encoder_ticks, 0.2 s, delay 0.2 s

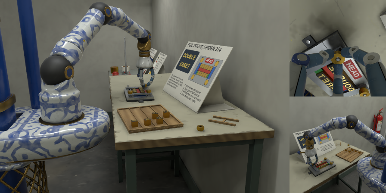R joints -58 48 -13 68 11 65 105, 427 450 47, 0 1 -100, 48 -87 -1, 18, tips 0 -16 145, 15 6 146, -15 10 146. Torso joints 506. Base. Camera 236 -938 359, 13 96 -26, 99 -14 -2
1389,2596,1899,2825,2174,2782,3246,18,0,-16,145,15,6,146,-15,10,146,506,0,0,2048

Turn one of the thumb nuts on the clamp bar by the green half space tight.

1395,2597,1909,2820,2166,2791,3208,5,0,-17,145,17,6,146,-16,11,146,506,0,0,2048
